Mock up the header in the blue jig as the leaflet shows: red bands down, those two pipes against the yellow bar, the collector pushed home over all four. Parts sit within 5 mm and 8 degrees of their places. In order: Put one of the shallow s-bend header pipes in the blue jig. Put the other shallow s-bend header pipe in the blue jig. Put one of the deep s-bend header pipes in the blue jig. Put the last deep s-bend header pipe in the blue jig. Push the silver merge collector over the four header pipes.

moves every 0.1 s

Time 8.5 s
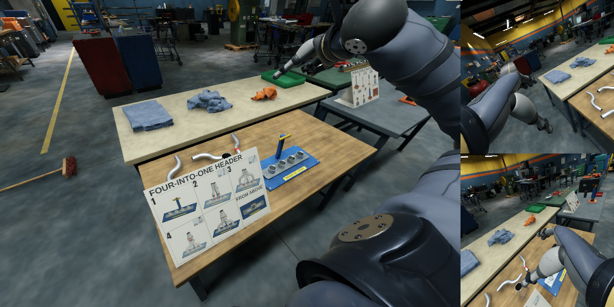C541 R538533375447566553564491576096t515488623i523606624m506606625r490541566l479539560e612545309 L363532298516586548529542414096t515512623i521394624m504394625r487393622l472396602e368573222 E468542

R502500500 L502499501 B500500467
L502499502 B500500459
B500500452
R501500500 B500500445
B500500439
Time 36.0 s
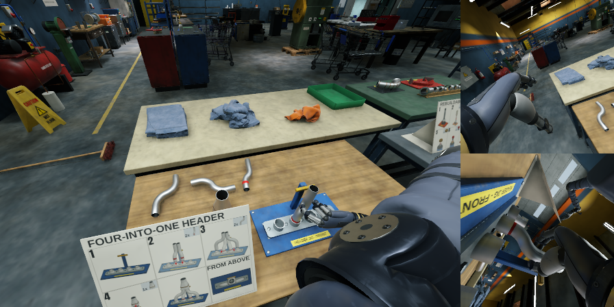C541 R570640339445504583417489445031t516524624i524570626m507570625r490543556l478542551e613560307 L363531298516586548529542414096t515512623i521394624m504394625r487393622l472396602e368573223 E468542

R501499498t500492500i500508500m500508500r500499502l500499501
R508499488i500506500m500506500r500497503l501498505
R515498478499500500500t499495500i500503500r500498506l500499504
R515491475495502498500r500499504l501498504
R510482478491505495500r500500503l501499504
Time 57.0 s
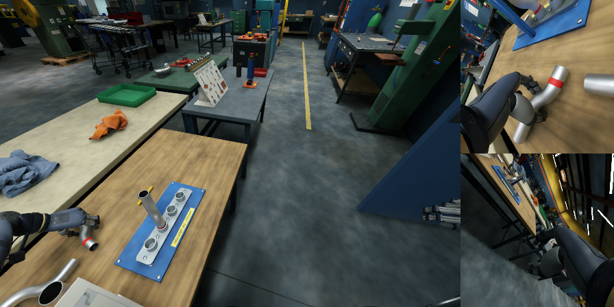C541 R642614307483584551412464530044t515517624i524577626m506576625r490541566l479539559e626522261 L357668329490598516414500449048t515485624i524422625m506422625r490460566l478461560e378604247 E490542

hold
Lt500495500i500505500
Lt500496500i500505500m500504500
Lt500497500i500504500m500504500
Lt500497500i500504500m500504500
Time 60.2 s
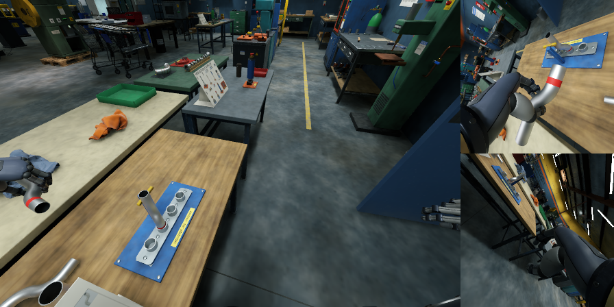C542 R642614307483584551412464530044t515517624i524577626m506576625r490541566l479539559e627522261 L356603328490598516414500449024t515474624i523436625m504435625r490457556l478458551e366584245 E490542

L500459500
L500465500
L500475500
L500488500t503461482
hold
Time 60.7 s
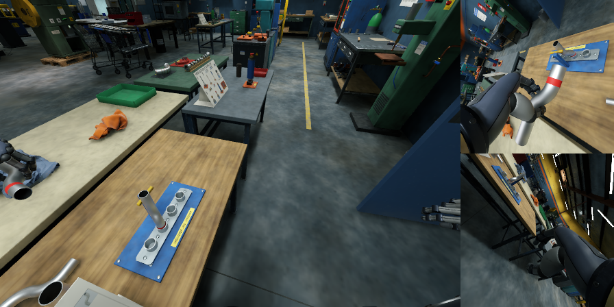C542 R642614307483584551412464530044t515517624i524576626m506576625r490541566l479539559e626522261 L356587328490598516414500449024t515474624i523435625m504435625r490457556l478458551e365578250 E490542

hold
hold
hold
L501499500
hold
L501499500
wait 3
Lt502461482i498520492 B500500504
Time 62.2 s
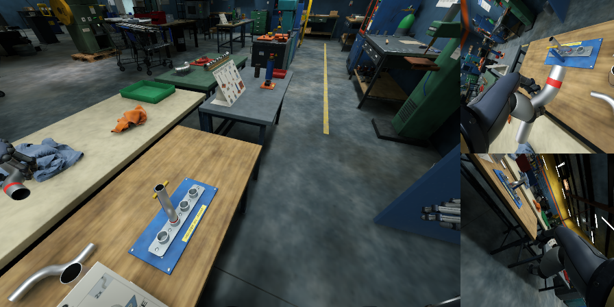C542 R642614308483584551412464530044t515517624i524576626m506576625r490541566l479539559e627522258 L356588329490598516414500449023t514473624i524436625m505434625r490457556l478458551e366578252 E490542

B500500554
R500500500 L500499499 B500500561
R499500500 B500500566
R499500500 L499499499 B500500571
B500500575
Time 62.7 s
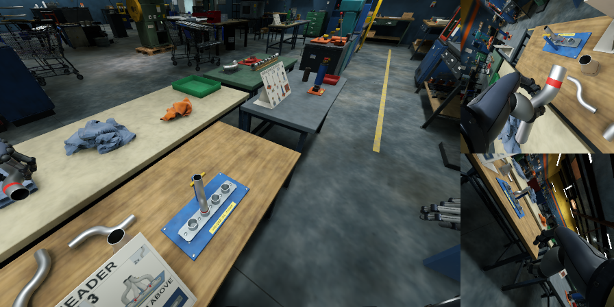C542 R642614308483584551412464530044t515517624i524576626m506576625r490541566l479539559e628522257 L356588328490598516414500449023t514473624i524436625m505434625r490457556l478458551e366578253 E490542

B500500578
L500499499 B500500580
R500500500 B500500581
B500500580
B500500578
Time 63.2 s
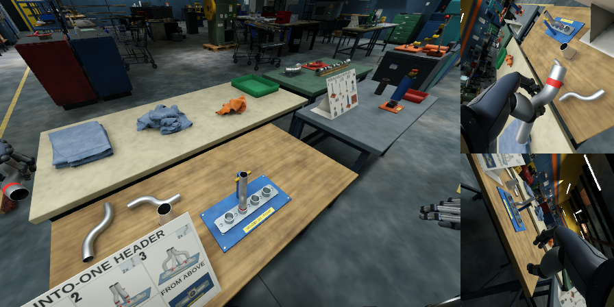C542 R642614308483585551412464530044t515517624i524576626m506576625r490541566l479539559e627522261 L356588328491598516414500449023t514473624i524436625m505434625r490457556l478458551e365578249 E490542

B500500576
B500500574
B500500569
B500500563
R501500499 B500500557
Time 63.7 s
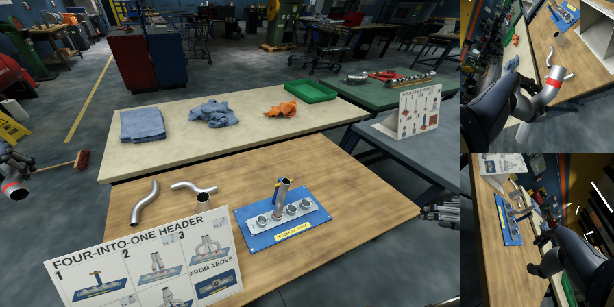C542 R642614308483585550412464530044t515517624i524577626m506576625r490541566l479539559e628522258 L356588328491598516414500449023t514474624i524436625m505434625r490457556l478458551e366578252 E490542

B500500551
R501500499 L502498500 B500500543
B500500534
R501500499 Lt505461482m501519491 B500500526
L501499500 B500500517
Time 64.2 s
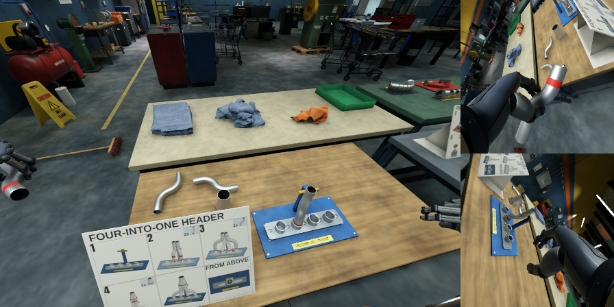C542 R642614307483585551412464530044t515517624i524577626m506576625r490541566l479539559e627522260 L356588328491598516414500449023t514474624i525436625m506434625r490457556l478458551e365578250 E490542

R501500498 L502499501 B500500508
B494500502
B481500500
B466500499
B454500499
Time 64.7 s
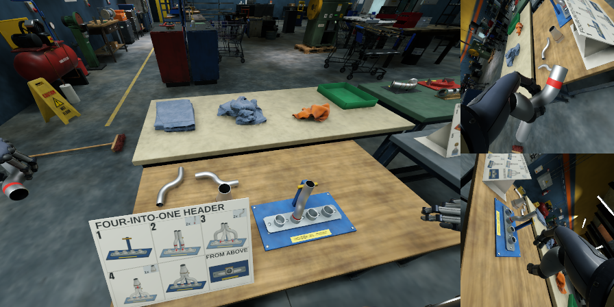C542 R642614307483585550412464530044t515517624i524577626m506576625r490541566l479539559e626522262 L357588328491598515414500449023t514474624i525436625m507434625r490457556l478458551e365578251 E490542

B448500499
B448500500
B455500500
B467500500
R500501504 L499501504 B482500499
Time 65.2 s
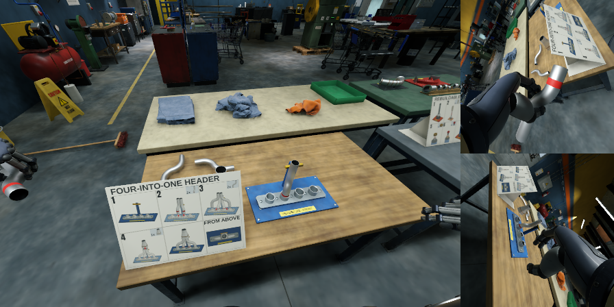C541 R642614308483584551412464530044t515517624i524577626m506576625r490541566l479539559e626522263 L357587329490598516414500449023t515474624i525436625m507434625r490457556l478458551e365578252 E490542

B495500497
Lt506461482 B500500491
B501500482
B501500472
R502500496 L502497498 B500500463
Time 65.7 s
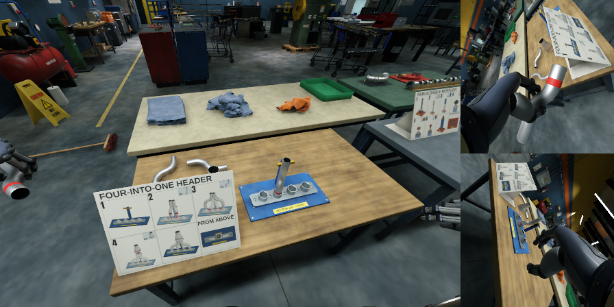C542 R642614307483585551412464530044t515517624i524577626m506576625r490541566l479539559e626522262 L357588329491598516414500449023t516474624i525436625m507434625r490457556l478458551e365578248 E490542

B500500455
L502499501 B500500448
B500500442
R501500500 B500500436
R501500498 B500500430
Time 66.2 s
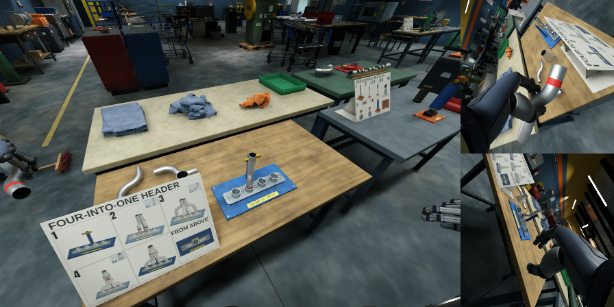C542 R642614307483585551412464530044t515517624i524577626m506576625r490541566l479539559e626522264 L357588329491598516414500449023t516474624i525436625m507434625r490457556l478458551e365578246 E490542

R501500498 B500500426
L501499500 B500500423
B500500421
B500500420
B500500420
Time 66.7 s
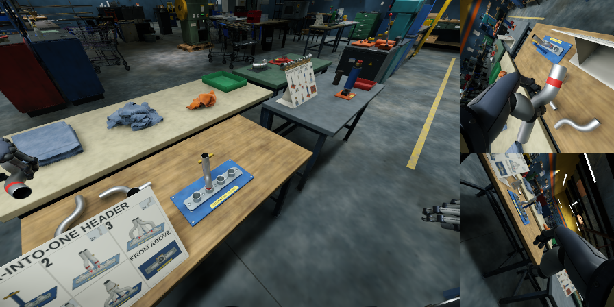C542 R642614307483584551412464530044t515517624i524576626m506576625r490541566l479539559e625522264 L357588329491598516414500449023t516474624i525436625m507434625r490457556l478458551e365578246 E490542

L501498499 B500500421
B500500423
B500500426
B500500430
B500500436
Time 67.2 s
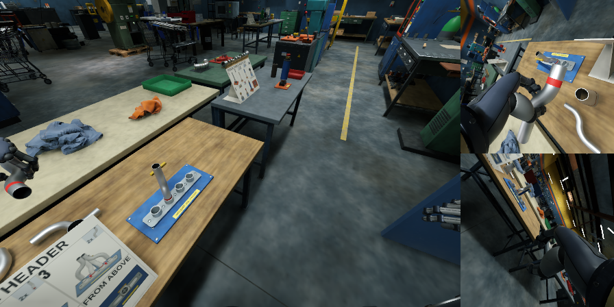C542 R642614307483584551412464530044t515517624i524576626m506576625r490541566l479539559e625522264 L357588329490598516414500449023t516474624i525436625m507434625r490457556l478458551e365578247 E490542

B500500442
L499499499 B500500449
B500500456
B500500464
R499500501 L500499499 B500500473
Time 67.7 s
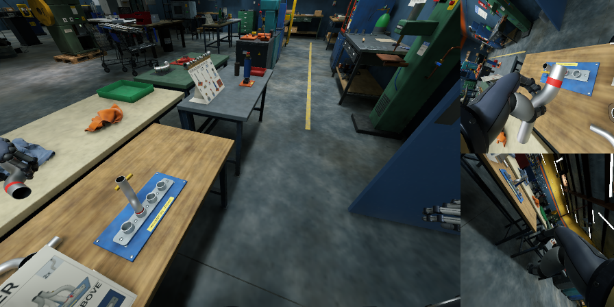C542 R642614307483584551412464530044t515517624i524576626m506576625r490541566l479539559e626522262 L357588329490598516414500449023t516474624i525436625m507434625r490457556l478458551e365578249 E490542

L500499498 B500500482
L499499498 B500500491
R499499500
hold
hold
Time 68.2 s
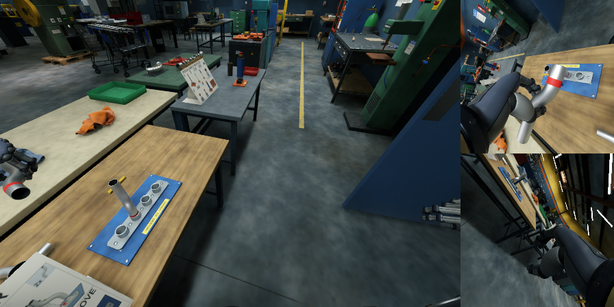C542 R642614307483584551412464530044t515517624i524577626m506576625r490541566l479539559e627522261 L357588329490598516414500449023t516474624i525436625m507434625r490457556l478458551e365578250 E490542

hold
hold
L501499500
L502501501500500501500
L504504504501499502500
L507507507502499504500
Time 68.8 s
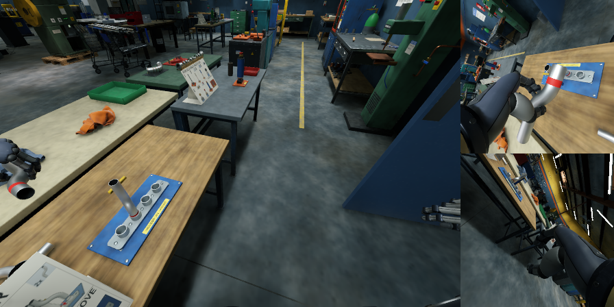C542 R642614307483584551412464530044t515517624i524576626m506576625r490541566l479539559e627522261 L358589330488598517414498448023t516474624i525436625m507434625r490457556l478458551e365579250 E490542

L510508509503499506500e500504494
L513510511504498507500e499504491
L515511513504496509500e498502489
L516511514505495512500e497499490
L517510516506494514500e497498491
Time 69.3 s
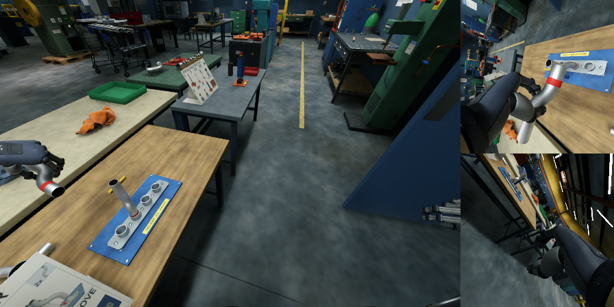C542 R642614307483584551412464530044t515517624i524576626m506576625r490541566l479539559e627522261 L365595337469593523419487442023t516474624i525436625m507434625r490457556l478458551e365580246 E490542

L519509517507493516500e497495494
L518505517507492518500t505460482i496520492e497492498
L517502516507492519500e498491504
L517500515506492519500e500492510
L517498514505491519500e502493516
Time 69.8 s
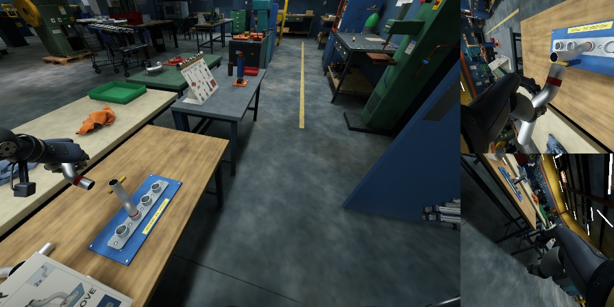C542 R642614307483584551412464530044t515517624i524576626m506576625r490541566l479539559e626522261 L373597347437573525437470429023t517474624i525436625m507435625r490457556l478458551e364577247 E490542

L516496513505491520500e505494522
L516495514504493520500e507495526
L517493514503493521500e509493530
L518491513503494521500e511492532
L519490513503495521500e513489533
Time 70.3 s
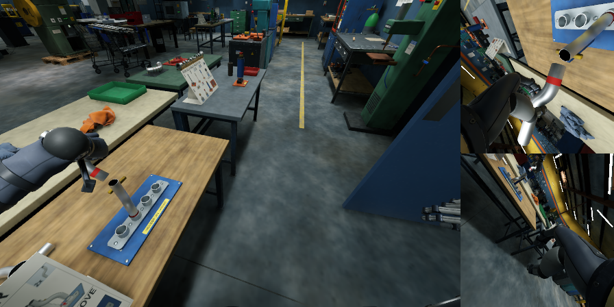C542 R642614307483585551412464530044t515517624i524576626m506576625r490541566l479539559e626522261 L381593354411541519462455419023t518474624i525436625m507435625r490457556l478458551e368573262 E490542

L520489512502496521500e515486534
L521487512501498521500m498517492e516486532
L523487511501500520500e517485530
L525487510502502519500e517484527
L525486509502504518500e516481524
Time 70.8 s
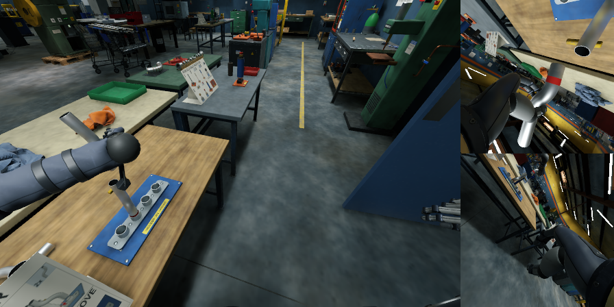C542 R642614307483585551412464530044t515517624i524576626m506576625r490541566l479539559e626522261 L393585360402504519482448416023t518474624i524436625m505435624r490457556l478458551e377565278 E490542

L525486508501505516500t502460482m500517493e513481519
L524487506501507514500e513482516
L523489504502508512500e509483511
L520491502502508509500e508483509
L517492501501507507500e506487506
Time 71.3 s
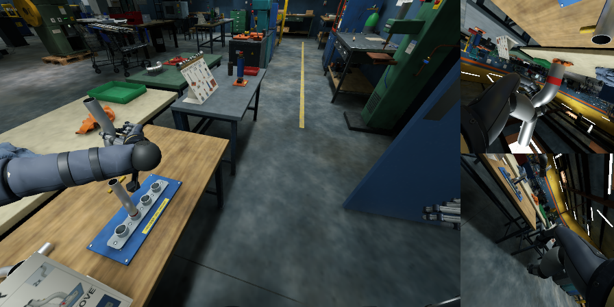C542 R642613307483584551412464530044t515517624i524576626m506576625r490541566l479539559e626522261 L406577363407480531483447417023t518474624i525436625m506435624r490457556l478458551e384555286 E490542

L513493501501506506500e506490505
L509496500501504504500t501460482e502493502
L505497500501503502500e500495500
hold
hold
hold
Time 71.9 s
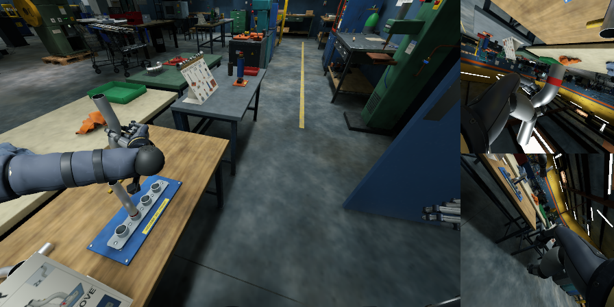C542 R642613307483584551412464530044t515517624i524576626m506576625r490541566l479539559e626522261 L409576363410475537481447417023t517473624i525436625m506434625r490457556l478458551e385551287 E490542

hold
hold
L500499499
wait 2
L500515499
L500531499
L500542500499500500500
L500548500e507522505
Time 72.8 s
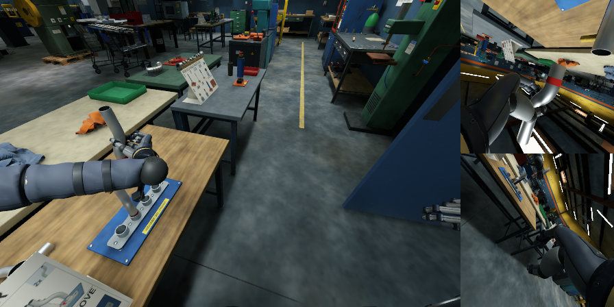C542 R642613307483584551412464530044t515517624i524576626m506576625r490541566l479539559e626522261 L409584363410475536481447417023t517473624i525436625m506434625r490457556l478458551e386558288 E490542

L500551499e510524506
L500550499e511526505
L501548499e510526503
L500545500e511525503
L500539500e510522502
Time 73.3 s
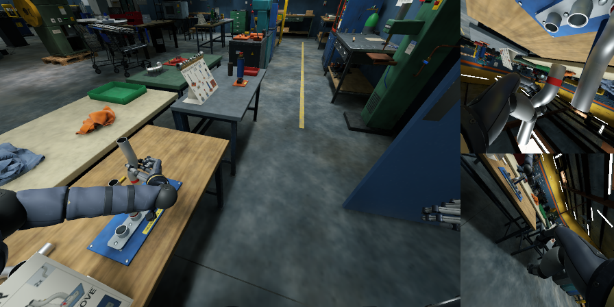C542 R642614307483584551412464530044t515517624i524576626m506576625r490541566l479539559e626522261 L409615363410475536482447417023t517473624i525436625m506434625r490457556l478458551e392572291 E490542

L500533499t501461482e509519501
L500527499e508514501
L500521499
L500511499
L500503500
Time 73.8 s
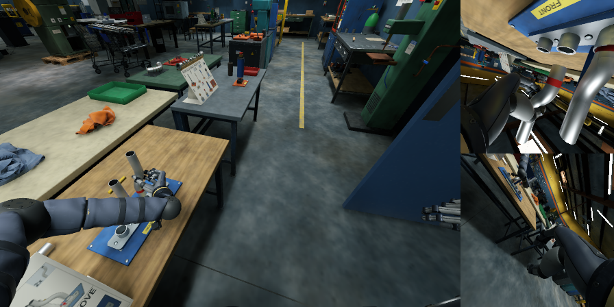C542 R642614307483584551412464530044t515517624i524576626m506576625r490541566l479539559e626522261 L409628363410475536481447417023t515473624i525436625m506434625r490457556l478458551e396579291 E490542

hold
hold
L499505500500499499500
L498510500500498498500
L499511500
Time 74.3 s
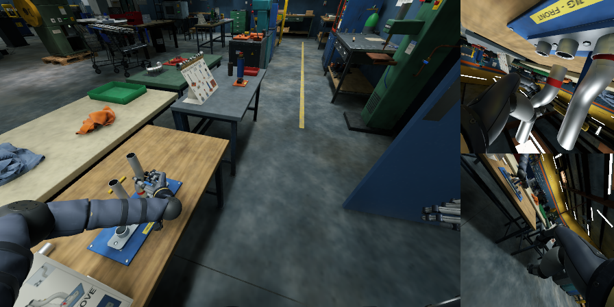C542 R642614307483584551412464530044t515517624i524576626m506576625r490541566l479539559e626522261 L409631363409476535482447417023t515473624i525436625m506434625r490457556l478458551e397581291 E490542

L499510501500499499500
L499509500
L499505500
L500502499
L500501499
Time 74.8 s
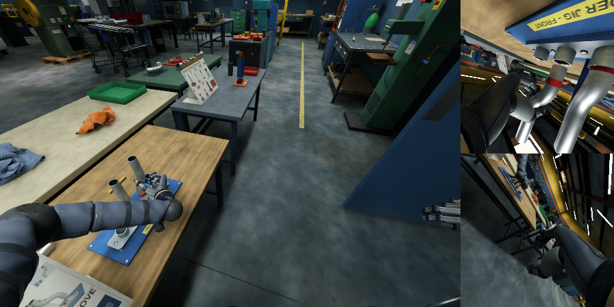C542 R642614307483584551412464530044t515517624i524576626m506576625r490541566l479539559e626522261 L409635363409477534482447417023t515473624i525436625m506434625r490457556l478458551e398583291 E490542

hold
hold
L500499500500500499500t504461482i496520492
L499500501499500499500
L499502501498500498500
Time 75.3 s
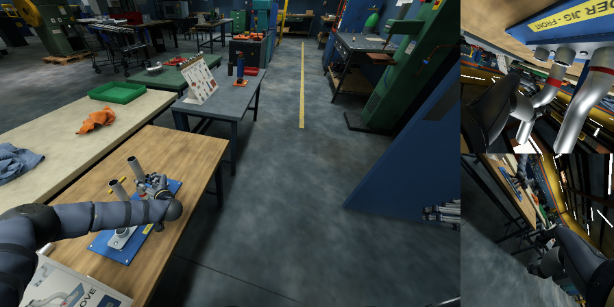C542 R642614307483584551412464530044t515517624i524576626m506576625r490541566l479539559e626522261 L408636364409478535481446418023t515473624i524436625m506434625r490457556l478458551e398583291 E490542

L499503500
L499504500
L500504500
L500505500
L500505499
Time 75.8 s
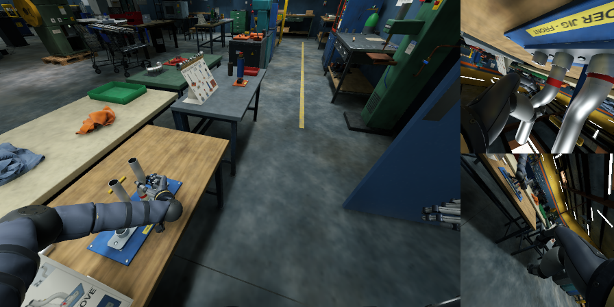C542 R642614307483584551412464530044t515517624i524576626m506576625r490541566l479539559e626522261 L408638364408480535481446418023t515473624i523436625m506434625r490457556l478458551e398585291 E490542

L501505499
L501504500
L500505500
L500505500
L500505500
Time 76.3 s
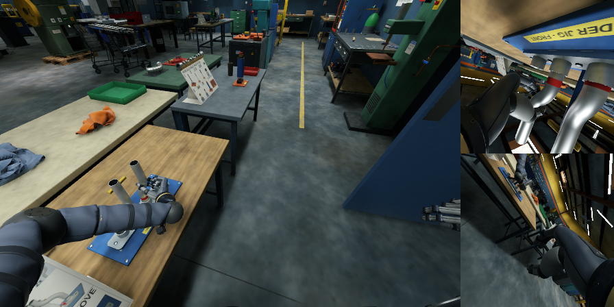C542 R642614307483584551412464530044t515517624i524577626m506576625r490541566l479539559e626522261 L408641364408480535481446418023t515473624i523436625m506434625r490457556l478458551e400587290 E490542

L500505500
L500505500
L500504500
L500505499
L500505499
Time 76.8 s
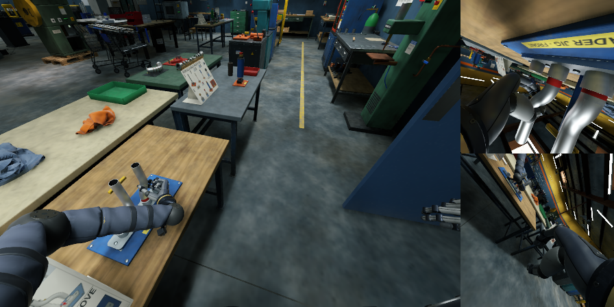C542 R642614307483584551412464530044t515517624i524576626m506576625r490541566l479539559e626522261 L408644364408480535481446418023t515473624i523436625m506434625r490457556l478458551e401588290 E490542

L500505500
L500505500
L500505500
hold
hold
L500500500t504469489i498515495m500514495
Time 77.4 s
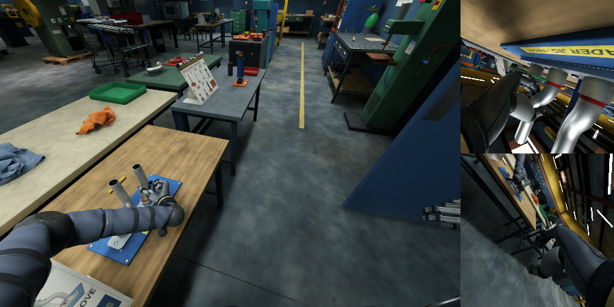C541 R642614307483584551412464530044t515517624i524576626m506576625r490541566l479539559e626522261 L408646364408479535481446418023t514473624i523436625m506434625r490457556l478458551e402590290 E490542

L500498500t501489498i499505499m500505499
Lt500501500i500499500m500499500
Lt499502500i500498500m500498500
Lt499502500i500497500m500497500
L502499500t499503500i500497500m500496500
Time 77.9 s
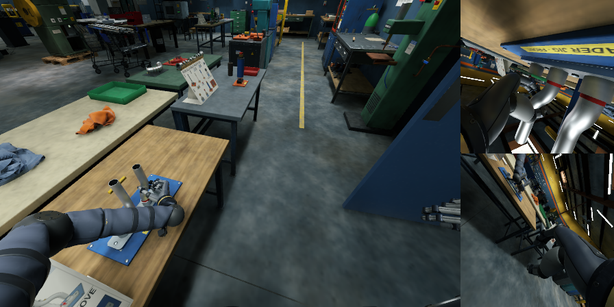C542 R642614307483584551412464530044t515517624i524577626m506576625r490541566l479539559e626522261 L408646364408480535481446418029t515476624i524433625m506431625r490457556l478458551e402590290 E490542

L513503495t500508500i500491500m500491500r500502504l500502503e508502504
L525505490499500499500t500507500m500494500l500501503e513506505
L529497489496499495500t501504500r500502507l501502506e508500505
L527487490492498491500r500500504l501501503
L517479493490497489500r500500502
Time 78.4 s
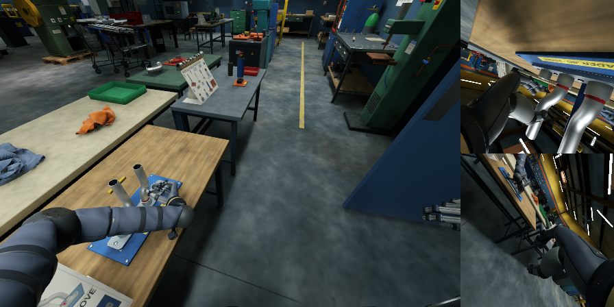C542 R642614307483584551412464530044t515517624i524576626m506576625r490541566l479539559e626522261 L419646360407486535479443420044t515483624i524424625m506424625r490459562l478460556e404589292 E490542

L506474497489498487500r500500502l500500502
L501472500488499486500
L499472501488499487500r500500502
L498473502489500487500r500500502l500500502
L498474503490501486500e482477495
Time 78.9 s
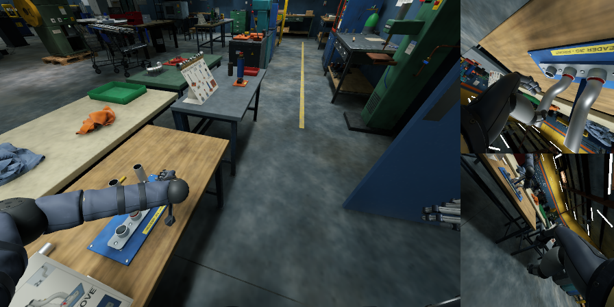C542 R642614307483584551412464530044t515517624i524576626m506576625r490541566l479539559e626522261 L422631359407519532463433435044t515483624i524424625m506424625r490459565l478460558e394578291 E490542

L497476503490502485500
L497477503490502485500
L497480503490502485500
L497481504491502485500
L496482504491502485500
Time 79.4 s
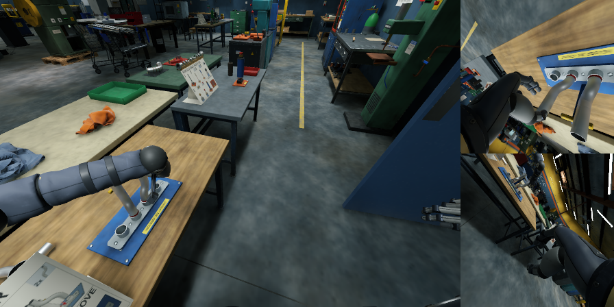C541 R642614307483584551412464530044t515517624i524576626m506576625r490541566l479539559e626522261 L421620360419550530442436450044t515483624i524424625m506424625r490459566l478460559e386568287 E490542

L495483504491502485500
L494484504492502485500
L493485504492501485500
L492486504492501484500
L492486504492501484500
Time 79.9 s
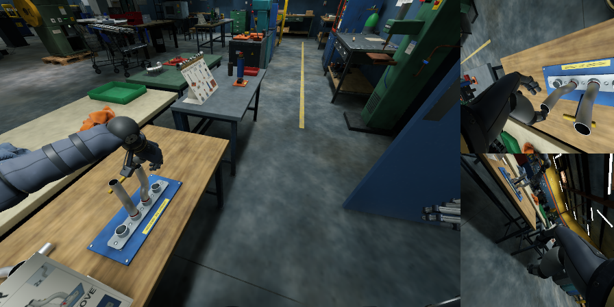C541 R642614307483584551412464530044t515517624i524576626m506576625r490541566l479539559e626522261 L419613362438575522423448462044t515483624i524424625m506424625r490459566l478460560e381564283 E490542

L491485504493501484500
L489485504494501484500
L488486503494501483500
L488486502495502483500
L489486502496502483500
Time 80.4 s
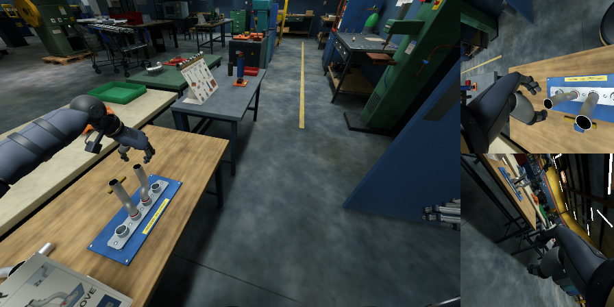C542 R642614307483584551412464530044t515517624i524576626m506576625r490541566l479539559e626522261 L414605364466593513409471469044t515483624i524424625m506424625r490459566l478460560e379563281 E490542

L489487501496502484500
L490490500497502484500
L491494500498502485500
L492503500499501488500e499503499
L494511501499501491500
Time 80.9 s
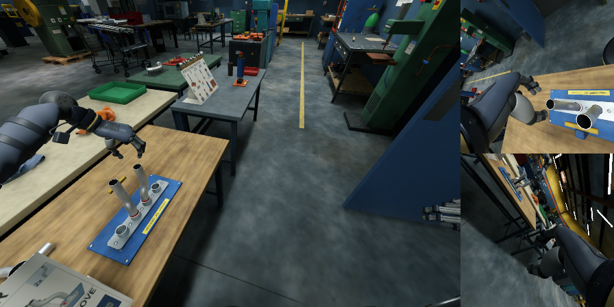C542 R642614307483584551412464530044t515517624i524576626m506576625r490541566l479539559e626522261 L410602364494599509404497474044t515483624i524424625m506424625r490459566l478460560e379565280 E490542

L497517501
L500518501
L500511501500500500500
L500504500
L500500500
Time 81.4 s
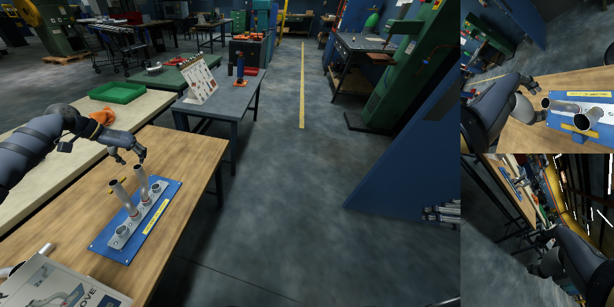C542 R642614307483584551412464530044t515517624i524577626m506576625r490541566l479539559e626522261 L410608365498600508403500474044t515483624i524424625m506424625r490459566l478460560e380568280 E490542

hold
L500501500t500502500i500498500m500498500
L501510502500501500500
L502519503499503500500
L501522503
L500521503
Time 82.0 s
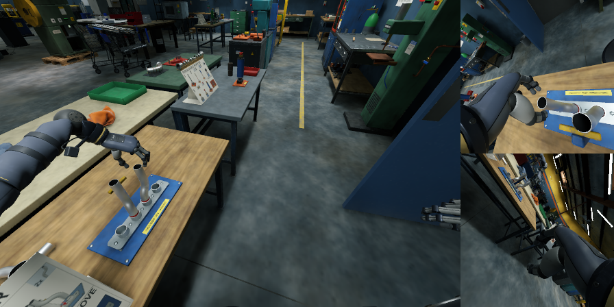C542 R642614307483584551412464530044t515517624i524577626m506576625r490541566l479539559e626522261 L410615366498600507403500477048t515485624i524422625m506422625r490459566l478460560e382571282 E490542

L499517502500500501500
L499512500
L500507499
L500502500
hold
